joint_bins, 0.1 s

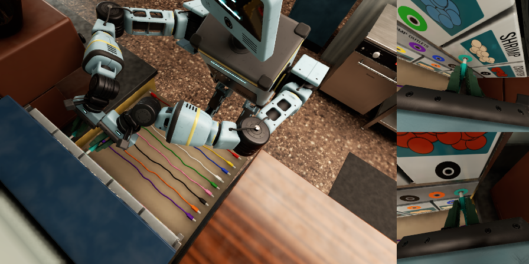R joints 137 41 -103 92 -121 72 -126, 696 -278 189, 69 -21 -69, -3 -96 26, 14. L joints 129 -1 -85 64 -121 53 -85, 693 -145 256, 71 -44 -54, 1 -77 64, 14. Torso joints 373. Base. Camera 734 234 899, -39 -23 -89, -61 79 7

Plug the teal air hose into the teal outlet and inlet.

127 126 127 122 129 125 125 0 127 126 128 120 130 125 122 0 128 128 128 128
